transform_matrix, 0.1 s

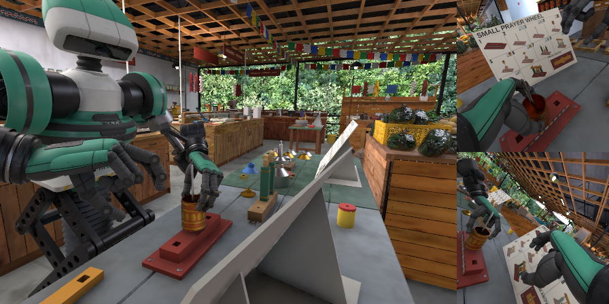R 461 -241 196, 37 45 -81, 52 62 59, 56, tips 15 12 124, 24 82 125, 6 83 125, -10 40 66, -21 39 60. L 431 -38 103, -2 -43 -90, -93 34 -14, 53, tips 15 -10 124, 24 -78 125, 6 -78 126, -10 -43 56, -22 -42 51. Base. Camera 730 -495 336, -41 89 -19, 91 42 1
right matrix: -0.767 0.523 0.372 0.461 0.641 0.619 0.453 -0.241 0.007 0.586 -0.810 0.196; gripper: 0.056; thumb: 0.015 0.012 0.124; index: 0.024 0.082 0.125; middle: 0.006 0.083 0.125; ring: -0.010 0.040 0.066; little: -0.021 0.039 0.060
left matrix: -0.367 -0.930 -0.020 0.431 -0.837 0.340 -0.429 -0.038 0.406 -0.141 -0.903 0.103; gripper: 0.053; thumb: 0.015 -0.010 0.124; index: 0.024 -0.078 0.125; middle: 0.006 -0.078 0.126; ring: -0.010 -0.043 0.056; little: -0.022 -0.042 0.051
base: 0.000 0.000 0.000

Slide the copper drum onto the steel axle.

right matrix: -0.767 0.522 0.372 0.460 0.641 0.619 0.453 -0.240 0.006 0.586 -0.810 0.196; gripper: 0.057; thumb: 0.015 0.011 0.124; index: 0.024 0.083 0.125
left matrix: -0.366 -0.930 -0.022 0.431 -0.837 0.340 -0.429 -0.038 0.406 -0.138 -0.903 0.103; gripper: 0.054; thumb: 0.015 -0.009 0.124; index: 0.024 -0.080 0.125; middle: 0.006 -0.080 0.126; ring: -0.011 -0.042 0.056
